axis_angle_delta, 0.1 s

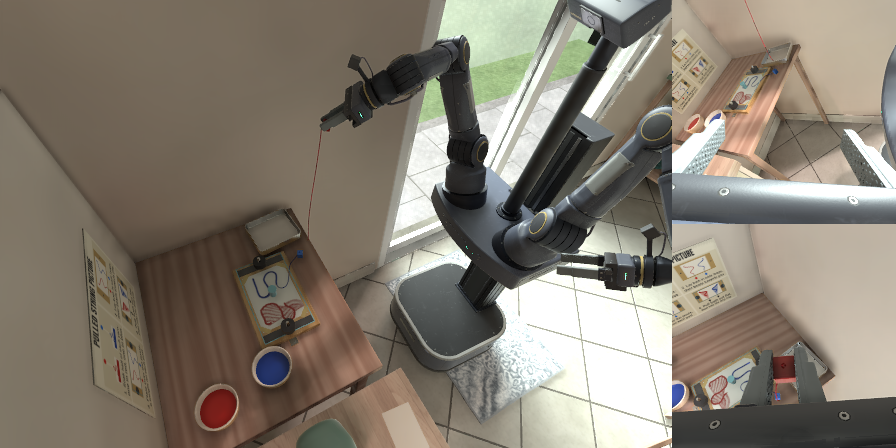R 595 -206 1370, 71 -37 -60, -46 -89 0, 19. L 214 316 1213, 56 -71 -44, -80 -32 -51, 110. Base. Camera 896 501 1891, -27 -58 -77, -91 41 2

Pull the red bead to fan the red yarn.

right position: 4.7 -3.2 -0.1; rotation: -0.33 -0.89 0.31 1.6; gripper: 0.0
left position: 0.0 0.0 0.0; rotation: 0.07 -0.94 -0.33 0.1
base: 0.0 0.0 0.0
